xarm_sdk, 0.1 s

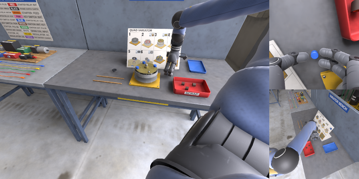R 501 -782 14, 1 0 -100, -24 97 0, 25, tips 0 -25 159, 15 23 160, -15 23 160. Base. Head -43 39. Camera 116 -67 484, 57 -53 -63, -68 -73 0
arm.set_servo_cartesian([500.7, -782.3, 14.4, -180.0, 0.6, -166.3])
arm.set_gripper_position(140)
arm.move_thumb(0.0, -24.7, 158.7)
arm.move_index(15.2, 22.7, 160.1)
arm.move_middle(-15.2, 22.9, 160.0)
base.move(0.0, 0.0, 0.0)
head.move(-42.9, 38.8)

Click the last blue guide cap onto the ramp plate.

arm.set_servo_cartesian([500.9, -782.9, 6.7, -179.9, 0.6, -166.3])
arm.set_gripper_position(142)
arm.move_thumb(0.0, -25.4, 158.1)
arm.move_index(15.2, 22.8, 160.0)
arm.move_middle(-15.2, 23.2, 160.0)
